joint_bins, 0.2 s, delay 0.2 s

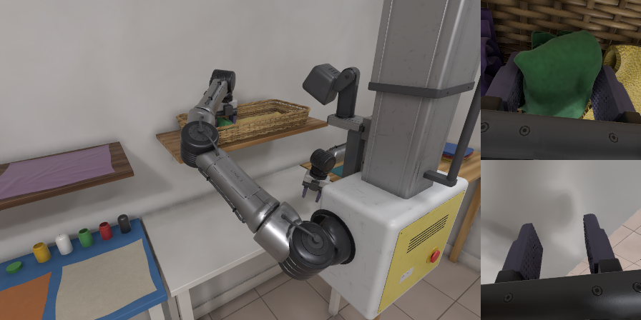R joints 92 46 -93 136 80 -83 -34, 382 -142 71, 17 8 -98, -80 -57 -19, 46. L joints 119 20 -89 63 103 -105 45, 611 135 378, 17 0 -98, 0 -100 0, 70. Torso joints 345. Base. Camera -268 561 664, 79 -45 -41, -51 -86 -4

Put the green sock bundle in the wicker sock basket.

128 128 128 128 128 128 128 124 131 127 130 126 128 126 127 189 128 128 128 128
